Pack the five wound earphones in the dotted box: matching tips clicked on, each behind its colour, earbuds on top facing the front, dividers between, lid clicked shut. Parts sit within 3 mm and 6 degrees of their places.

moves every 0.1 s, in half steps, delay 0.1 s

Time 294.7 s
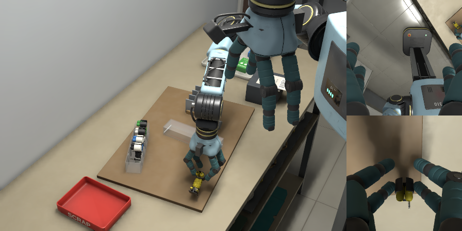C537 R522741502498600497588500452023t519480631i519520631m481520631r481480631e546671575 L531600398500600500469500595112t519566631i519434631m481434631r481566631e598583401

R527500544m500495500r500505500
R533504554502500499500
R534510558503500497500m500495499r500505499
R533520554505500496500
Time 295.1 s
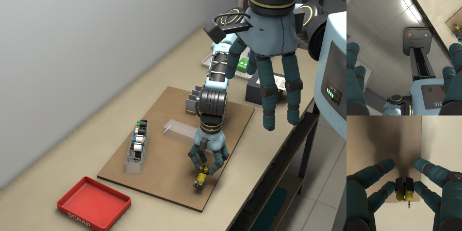C537 R526741509498600497588501452023t519480631i519520631m481520632r481480632e550668580 L531600398500600500469500595112t519566631i519434631m481434631r481566631e598582401

R529528549
R526534540
R521536531504500499500
R516534522m500495498
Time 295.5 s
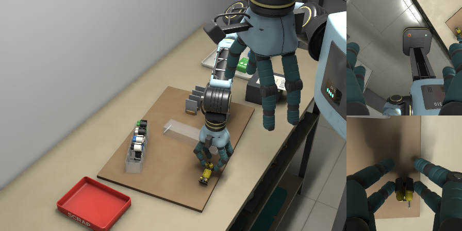C537 R530746516499600499588500452023t519480631i519520631m481520632r481480632e554665584 L531600398500600500469500595112t519566631i519434631m481434631r481566631e598583401

R511530515r500505498
R508524510
R504516505500500500500
hold
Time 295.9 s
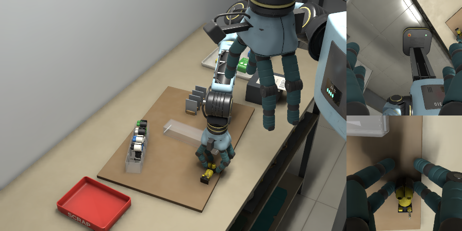C537 R532751519500600500588500452023t519480631i519520631m481520631r481480631e555665585 L531600398500600500469500595112t519566631i519434631m481434631r481566631e598583401

hold
hold
Rm500494498
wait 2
Rt500496500i500504500m500499499r500502499
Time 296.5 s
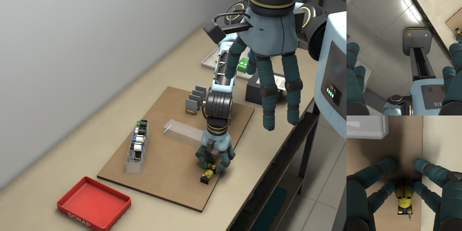C537 R532751519500600500588500452023t519480631i519520631m481520631r481480631e555666585 L531600398500600500469500595112t519566631i519434631m481434631r481566631e598583401

Rr500501499
Ri500503500m500500499
Rm500500499r500500499
hold
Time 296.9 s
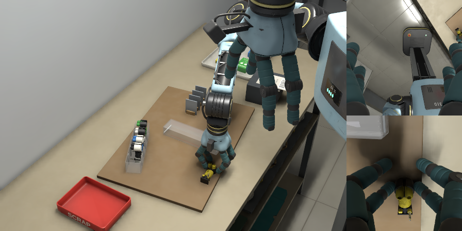C537 R532751519500600500588500452031t519477631i519523631m481521630r481479631e555666585 L531600398500600500469500595112t519566631i519434631m481434631r481566631e598583401

Rm500501500r500500499
Rr500499500
hold
Rm500501501r500498501
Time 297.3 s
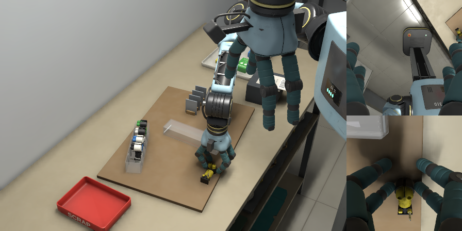C537 R532751519500600500588500452031t519476631i519523631m481522630r481478630e555666585 L531600398500600500469500595112t519566631i519434631m481434631r481566631e598583401

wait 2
R502500499t500502500i500498500m500499500r500501500
hold
Rm500498500
Rt500501500i500498500m500498500r500502500
R499492498t500502500
R499484496
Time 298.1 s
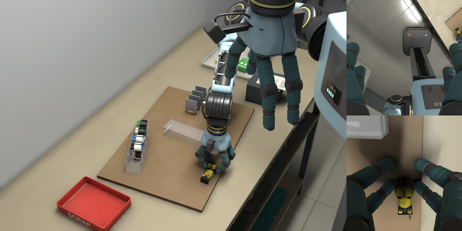C537 R532751519500600500588500452027t519478631i519521631m481521631r481478631e555666585 L531600398500600500469500595112t519566631i519434631m481434631r481566631e598583401

R494468489504500499500i500498500
R492458482509500495500i500499500r500502500
R485450469521500489500m500498500
R480452460535500480500i500501500e437542426
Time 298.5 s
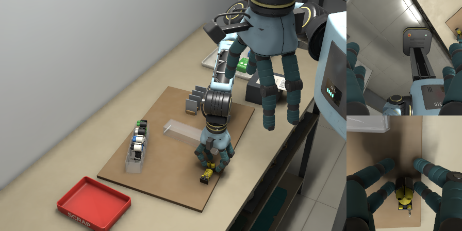C537 R531748518501600501588500452023t519480631i519519631m481521631r481479631e554665584 L531600398500600500469500595112t519566631i519434631m481434631r481566631e598583401

R475456451550500473500e418554386
R473462444556500471500m500498500r500502500
R472472442
R475482445515498493500m500497499
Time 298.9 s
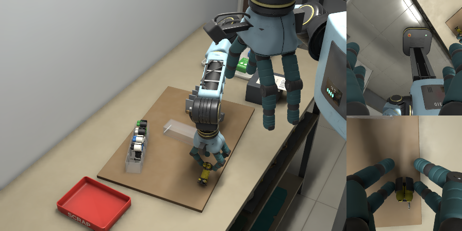C537 R528741512513596523587499452024t519480631i519520631m481521631r481479631e543673570 L531600398500600500469500595112t519566631i519434631m481434631r481566631e598583401

R481494456477500514500
R485504467449500530500
R491508478442500534500r500503499
R493506485449500530500
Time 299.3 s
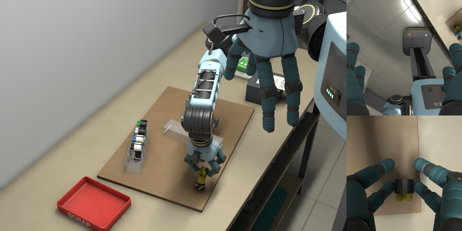C537 R524740504511597521588500452024t519480631i519520631m481520631r481479632e540675565 L531600397500600500469500595112t519566631i519434631m481434631r481566631e598582401

R497504491464500518500
hold
hold
Rr500503499
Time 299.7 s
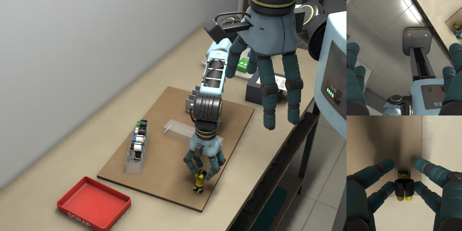C537 R522741502499600498588500452024t519480631i519520631m481520631r481480631e546672574 L531600398500600500469500595112t519566631i519434631m481434631r481566631e598583401

hold
hold
hold
hold
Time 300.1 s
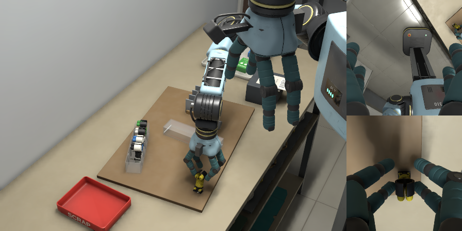C537 R522741501499600497588500452024t519480631i519520631m481520631r481480631e546671575 L531600398500600500469500595112t519566631i519434631m481434631r481566631e598582401

hold
hold
Rm500497500
hold
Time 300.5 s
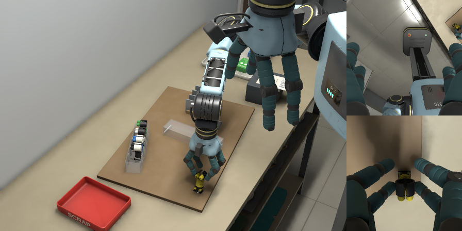C537 R522741501499600497588500452024t519480631i519520631m481520631r481480631e546671575 L531600398500600500469500595112t519566631i519434631m481434631r481566631e598582401

hold
Rm500498499r500502500
hold
hold
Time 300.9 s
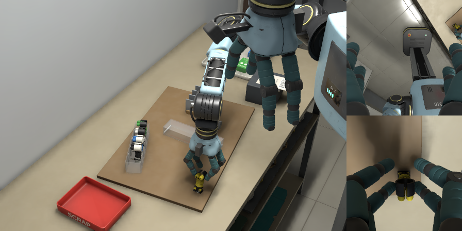C537 R522741501499600497588500452024t519480631i519520631m481519631r481480631e546671575 L531600398500600500469500595112t519566631i519434631m481434631r481566631e598582401

hold
R502494499
R502488499
R502474499m500499500
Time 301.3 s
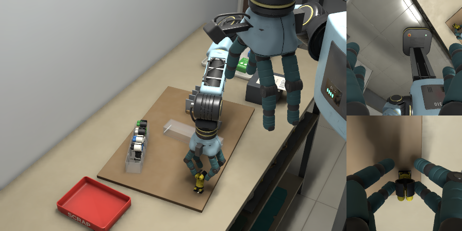C537 R522741501499600497588500452024t519480631i519520631m481519631r481480631e546671575 L531600398500600500469500595112t519566631i519434631m481434631r481566631e598582401

R502458499r500502499
R500442500
R496432501502504499500
R479434507503516495500r500502499
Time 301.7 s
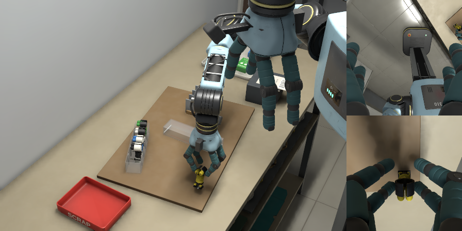C537 R522735501498600497587500452024t519480631i519520631m481520631r481480631e546670575 L531600398500600500469500595112t519566631i519434631m481434631r481566631e598582401

R458444514505534490500
R428462524508556485500
R405478530511574482500m500497499
R389488533515586480500
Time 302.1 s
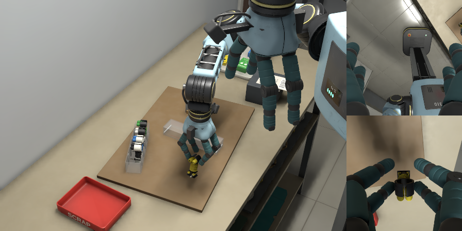C537 R517726503502600499579497439024t519480631i519520631m481521631r481480631e544667575 L531600398500600500469500595112t519566631i519434631m481434631r481566631e598582401

R381492535519590481500
R377494535521592482500
R377494535526592483500
R380498532527590485500
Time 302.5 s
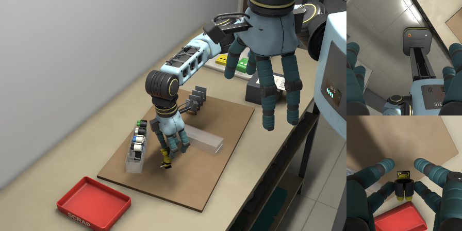C537 R498725509515599504542497409024t519480631i519520631m481520631r481479631e538668567 L531600398500600500469500595112t519566631i519434631m481434631r481566631e598582401

R391502528527582487500m500497499r500503500
R417506522523564492500
R446508514518542496500r500504500
R473506509511522501500r500504499
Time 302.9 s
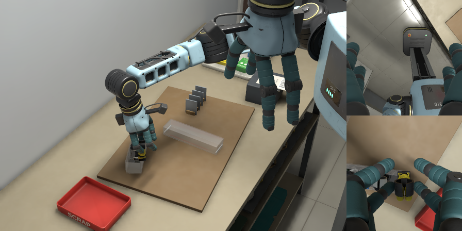C537 R480725514527596507498508400024t519480631i519520631m481520631r481479631e530667551 L531600398500600500469500595112t519566631i519434631m481434631r481566631e599582401

hold
hold
R500498500501502502500
hold
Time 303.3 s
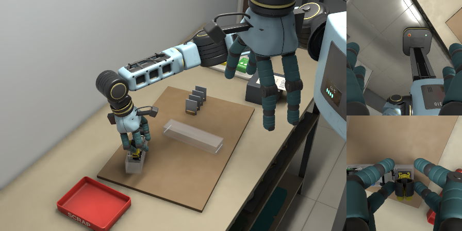C537 R477726515528596509488513401024t519480631i519520631m481520631r481480631e529666547 L531600398500600500469500595112t519566631i519434631m481434631r481566631e599582401

Rm500496499r500504499
hold
hold
R504504501502498499500
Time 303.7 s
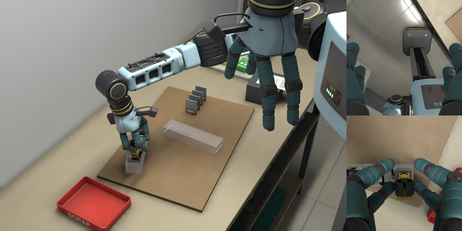C537 R476726515528596509488513402024t519480631i519520631m481520631r481480631e528666546 L531600398500600500469500595112t519566631i519434631m481434631r481566631e598582401

R504512501
R504526501504498501500
R504540501r500504498
R504550499
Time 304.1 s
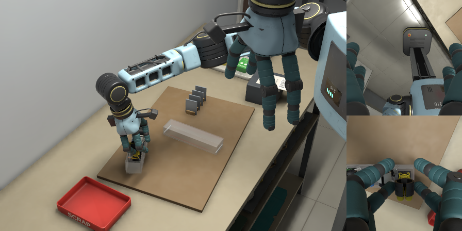C537 R477728515528595510489514402024t519480631i519520631m481520631r481480631e528667546 L531600398500600500469500595112t519566631i519434631m481434631r481566631e599582401

R504552501
R504546501
R504536501m500495499r500504499
R502524499
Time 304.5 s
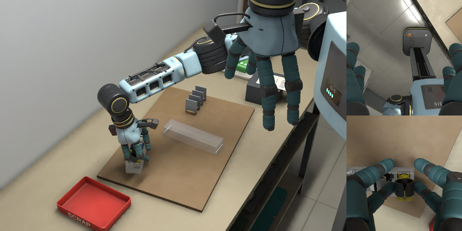C537 R477737515528595511489515402024t519480631i519520631m481521631r481480631e529669543 L531600398500600500469500595112t519566631i519434631m481434631r481566631e599582401

R502516499
hold
hold
hold
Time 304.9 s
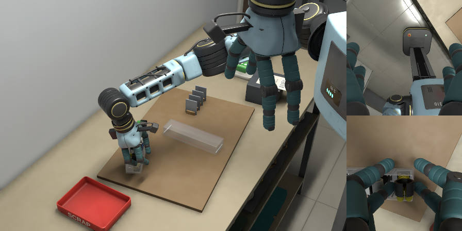C537 R477739515528595511489515402024t519480631i519520631m481520631r481480631e529670541 L531600398500600500469500595112t519566631i519434631m481434631r481566631e599582401

Rr500504500
hold
hold
Rr500505499
hold
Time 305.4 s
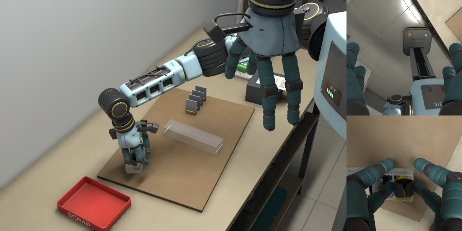C537 R477740515528595511489515402024t519480631i519520631m481519631r481480631e529670541 L531600398500600500469500595112t519566631i519434631m481434631r481566631e598582401

hold
R504494499m500497499
R504492499
R504494499498500501500
R504498499496500499500r500503499
